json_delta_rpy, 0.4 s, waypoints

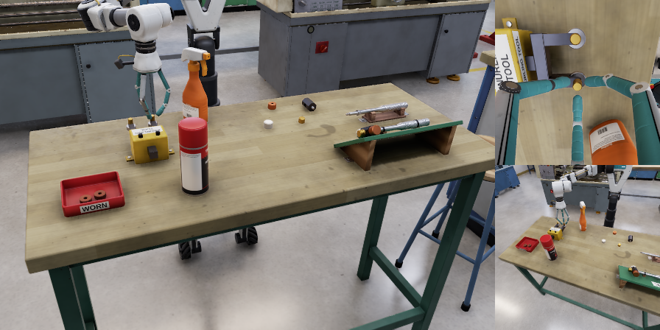R 656 -340 1070, 0 0 -100, -87 50 0, 25, tips 0 -19 199, 16 10 200, -16 9 200. Base. Camera 1988 -496 1714, -79 29 -54, 32 95 3

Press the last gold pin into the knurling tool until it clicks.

{"arm": {"position": {"x": -4.7, "y": 1.5, "z": 42.4}, "rotation": {"roll": -2.4, "pitch": -11.7, "yaw": 0.3}, "grip": 0.28, "thumb": {"thumb_x": 0.0, "thumb_y": -11.4, "thumb_z": 0.0}, "index": {"index_x": 11.0, "index_y": 6.0, "index_z": 0.0}, "middle": {"middle_x": -11.0, "middle_y": 6.0, "middle_z": 0.0}}, "base": {"forward": 0.1, "left": 0.0, "turn_left": 0.0}}
